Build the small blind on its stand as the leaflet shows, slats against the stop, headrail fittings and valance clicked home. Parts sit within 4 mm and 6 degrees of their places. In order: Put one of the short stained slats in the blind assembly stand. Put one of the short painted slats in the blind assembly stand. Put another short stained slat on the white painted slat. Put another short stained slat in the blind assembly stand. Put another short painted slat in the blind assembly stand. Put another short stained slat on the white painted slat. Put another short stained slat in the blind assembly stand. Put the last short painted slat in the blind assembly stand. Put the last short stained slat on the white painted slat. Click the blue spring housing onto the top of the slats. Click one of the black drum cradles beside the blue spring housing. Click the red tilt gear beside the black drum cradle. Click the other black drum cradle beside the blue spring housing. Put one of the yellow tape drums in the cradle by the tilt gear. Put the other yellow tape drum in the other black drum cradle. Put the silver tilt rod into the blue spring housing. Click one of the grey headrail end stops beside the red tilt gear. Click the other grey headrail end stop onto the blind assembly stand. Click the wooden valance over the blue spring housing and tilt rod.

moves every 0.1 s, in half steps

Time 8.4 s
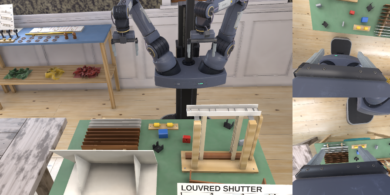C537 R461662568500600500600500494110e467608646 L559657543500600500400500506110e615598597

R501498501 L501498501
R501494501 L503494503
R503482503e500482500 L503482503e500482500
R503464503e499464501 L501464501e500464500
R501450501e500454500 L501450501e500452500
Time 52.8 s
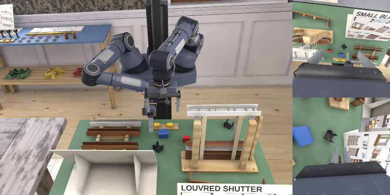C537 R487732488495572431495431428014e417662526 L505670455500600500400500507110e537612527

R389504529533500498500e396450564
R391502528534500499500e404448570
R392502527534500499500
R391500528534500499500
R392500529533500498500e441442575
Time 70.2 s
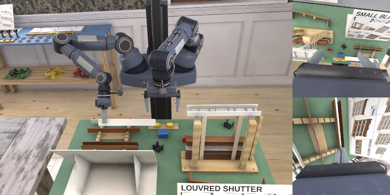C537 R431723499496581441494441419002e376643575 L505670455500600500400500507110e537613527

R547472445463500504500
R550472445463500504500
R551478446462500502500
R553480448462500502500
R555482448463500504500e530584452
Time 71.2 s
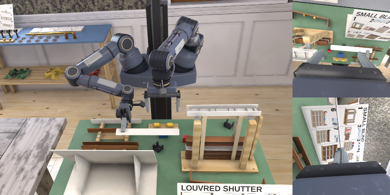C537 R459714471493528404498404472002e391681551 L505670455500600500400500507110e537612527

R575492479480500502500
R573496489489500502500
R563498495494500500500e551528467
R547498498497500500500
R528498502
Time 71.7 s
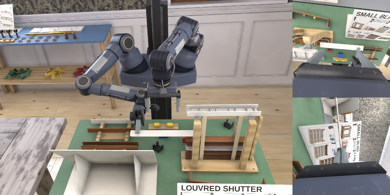C537 R476713467493518402498402482002e405689541 L505670455500600500400500507110e537612527

R514498501
hold
hold
hold
R514498501
R530498500
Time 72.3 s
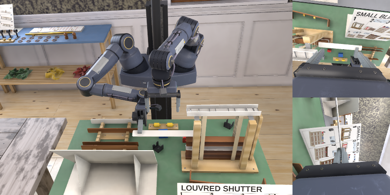C537 R478713467493518402499402482002e407689539 L505670455500600500400500507110e537612527

R543498500497500500500
R550498499
R565498498500500500500
R581498497e578490455
R591498497e588480451
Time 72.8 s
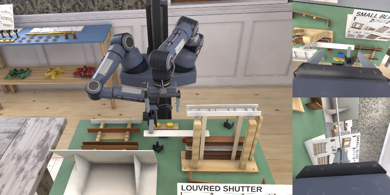C537 R493713466493517402499402483002e421691532 L505670455500600500400500507110e537612527

R592496495e595470453
R592498498e596476463
R589498498e595470469
R589498498e595474477
R588498496e596468481
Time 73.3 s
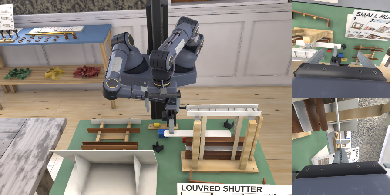C537 R517713464493517402499401483002e446683522 L505670455500600500400500507110e537612527

R588500496e597468488
R584498498e592468495
R568500498e574480501
R551502500
R535504501
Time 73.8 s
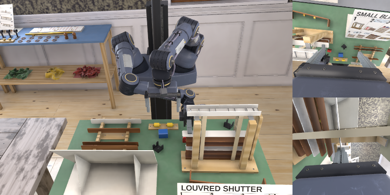C537 R536714462493517402499401483002e467677521 L506670455500600500400500507110e537613527

R527502500e531494505
R517502501e523484501
R510500502e516482499
Re508492500
hold
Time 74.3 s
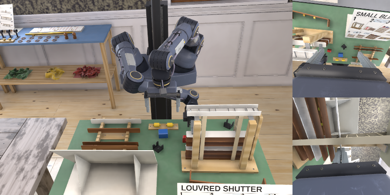C537 R540714462493517402498401483002e472675521 L505670455500600500400500507110e537613527

hold
hold
R501498501500500500500
hold
hold
hold
R500498503
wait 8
R499498501500500500512
hold
hold
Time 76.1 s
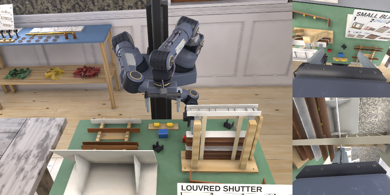C537 R540714462493517402498402483002e472675521 L506670455500600500400500507110e537612527

hold
hold
hold
R502496514
R507492534
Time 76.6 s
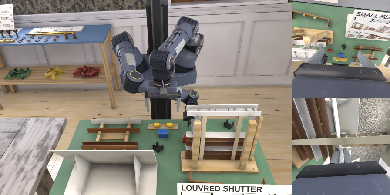C537 R540714463493517402498402483014e472675521 L506670455500600500400500507110e537612527

R500492557503498500500
R475498571508500500500
R444508569516500499500
R418520555526500499500
R396528542531502499500
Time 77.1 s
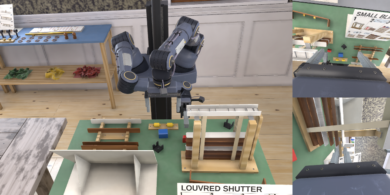C537 R531715479494528404498404472014e462674520 L506670455500600500400500507110e537612527

R393530536533502498500e387506499
R393528536533500498500e381504507
R392524535534500499500e380498516
R390522533534502499500
R392520532536502498500
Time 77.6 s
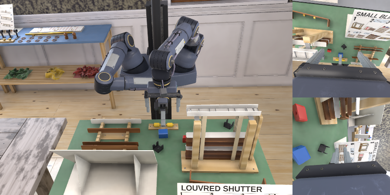C537 R503722488495555417496417445014e431673522 L505670455500600500400500507110e537612527

R389518532536502498500
R389514532536500498500e374474557
R389514532536500498500e376474568
R391512531536500498500e390464575
R392512532537500499500e399456579
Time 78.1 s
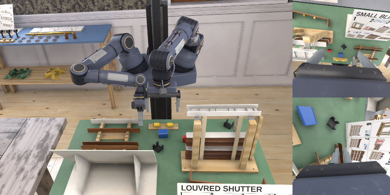C537 R474727496496579438495438421014e400666538 L505670455500600500400500507110e537612527

R392512532536500498500e410454586
R392512532536502498500e421456586
R389510532536502498500e434454586 Le500502497
R392508532536500498500e447452582
R393510534536500498500e460460573
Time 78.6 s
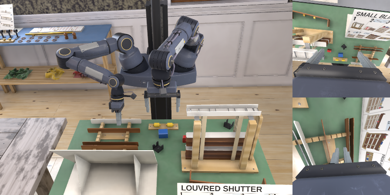C537 R446730504498594467493466406014e381654560 L505670455500600500400500507110e538612527

R395510532534500499500e468472566
R395514532533500498500e477484555
R395522535530500497500e479494554
R400530533524500500500e482502546
R412534530520500501500e488510532
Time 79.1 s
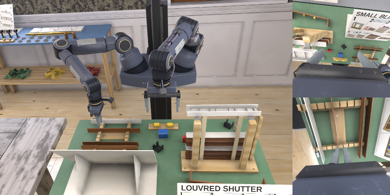C537 R418735513500600493493493401014e374650576 L505670455500600500400500507110e537612527

R438526523513500499500e492510524
R461516516507500502500e497508511
R481508509
R493502504501498501500
hold
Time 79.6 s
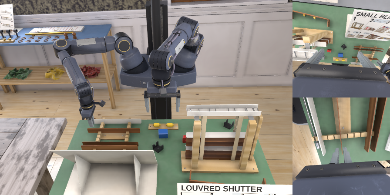C537 R408739516500600500493500400014e373651580 L505670455500600500400500507110e538613527

R501498501500500500500
hold
hold
R503512500
R503526497
R501536499
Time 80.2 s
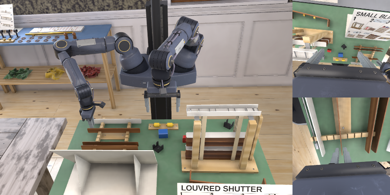C537 R408742516500600500493500400014e373653579 L505670455500600500400500507110e537613527

R503536500
R503534503
R503526503
R501514501
R501504501
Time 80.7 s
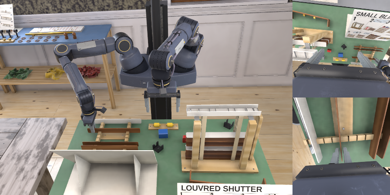C537 R408750516500600500493500400014e373658577 L505670455500600500400500507110e537613527

hold
R501498501500500500486
hold
hold
hold
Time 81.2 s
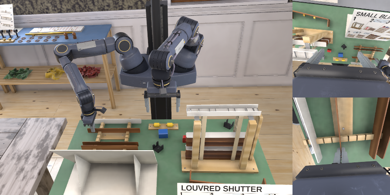C537 R408750516500600500493500400002e373658577 L505670455500600500400500507110e537613527

hold
hold
R507476502e498494504
R513452499
R523432493493500501500
R531428483486500502500
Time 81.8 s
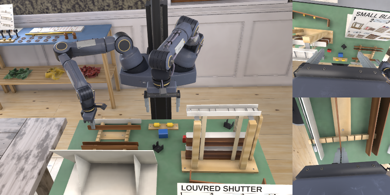C537 R410742515500600498493498400002e373653578 L505670455500600500400500507110e538612527

R537436470474500501500
R540452461469500501500e500488506
R544460456463500501500e500500503
R542460454462500502500e500502500
R542458454462500502500e502502493
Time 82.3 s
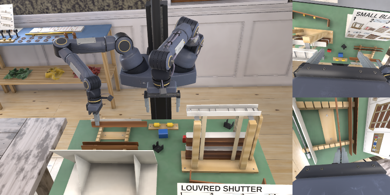C537 R420729505498596471493471405002e374649579 L505670455500600500400500507110e537613527

R544460456462500502500e502510490
R544458456462500502500e502518487
R544460456464500502500e504528480
R545460454464500502500e504536478
R546464456462500502500 Le500504500
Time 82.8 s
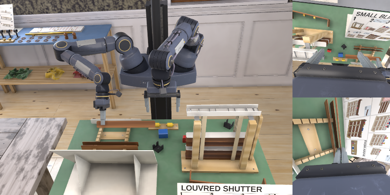C537 R431719492496581442494441419002e374654575 L505670455500600500400500507110e537613527

R548466457462500502500
R551466458462500502500
R553472458463500504500
R556474458463500504500e525568456
R558476459462500502500e532576458
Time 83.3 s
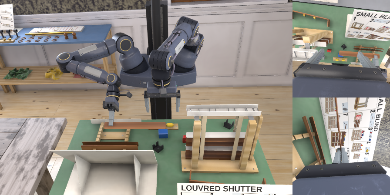C537 R444712481494557418496418443002e379668565 L505670455500600500400500507110e537613527

R558480459462500502500e538574458
R560480459460500503500e544568456
R563480460463500504500e551566455
R567482467467500502500
R571486474473500503500
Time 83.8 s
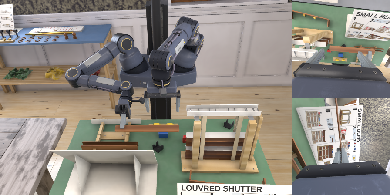C537 R459707470493528404498404472002e390685554 L505670455500600500400500507110e537612527

R576490483480500502500
R574494490487500501500
R561498496
R548498500497500500500
R528498502
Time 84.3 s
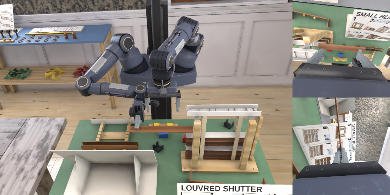C537 R476706467493518402499402482002e404691542 L505670455500600500400500507110e537612527

R514498501
hold
hold
hold
R514498501499498501500e510508496
R530498500
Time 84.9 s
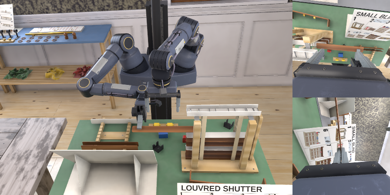C537 R478706466493517402499402483002e406692541 L505670455500600500400500507110e538612527

R543498500
R552498499e544492466
R568498498e561480454
R582498499e575470446
R589500498e585472448
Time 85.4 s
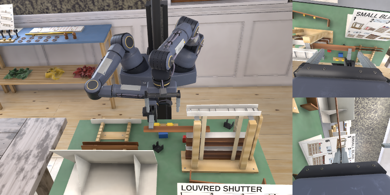C537 R493706465493517402499401483002e420689532 L505670455500600500400500507110e537612527

R591498497e589480458
R591498497e590474463
R592498498e592472468
R588498496e591464473
R590498495e590470481
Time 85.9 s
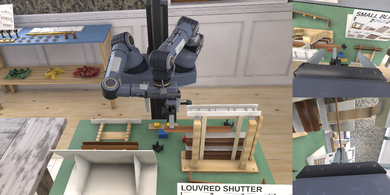C537 R517706464493517402499401483002e444682522 L506670455500600500400500507110e537612527

R588498496e591470488
R585498499e587474495
R569498500e569480500
R548502500e548488503
R534504499e537486502
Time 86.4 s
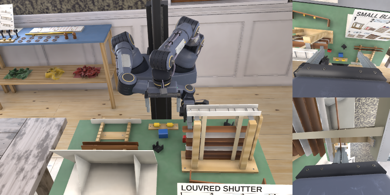C537 R536706462493517402499401483002e465676520 L506670455500600500400500507110e537612527

R527504500e531484502
R517502501
R510500502
hold
hold
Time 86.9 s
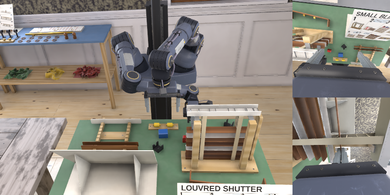C537 R540707462493517402499401483002e469674521 L505670455500600500400500507110e537612527

hold
R501498501
hold
hold
hold
R500498503
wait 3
R501498501500500500512
hold
hold
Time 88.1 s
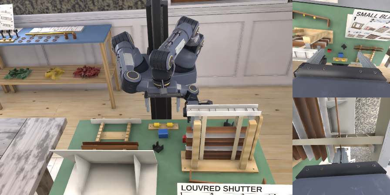C537 R540707462493517402499401483004e469674521 L506670455500600500400500507110e538612527

hold
hold
hold
R498498507
R501494528
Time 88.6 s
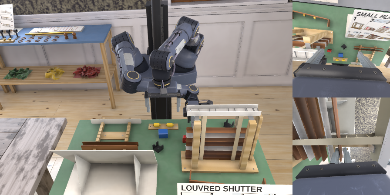C537 R540707463493517402499401483014e469674521 L506670455500600500400500507110e538612527

R501492552501498499500
R483498568507498499500
R454506568514500498500
R422518551523502498500
R400528535528502499500
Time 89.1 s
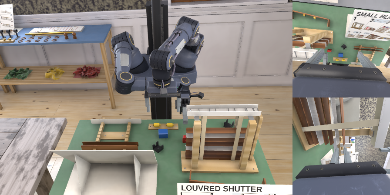C537 R529709478494530405498404471014e461675520 L506670455500600500400500507110e537612527

R392534527534502499500e387512502
R392532524534502499500e383512510
R390530521534502499500
R389528516533502498500
R387526512536500498500
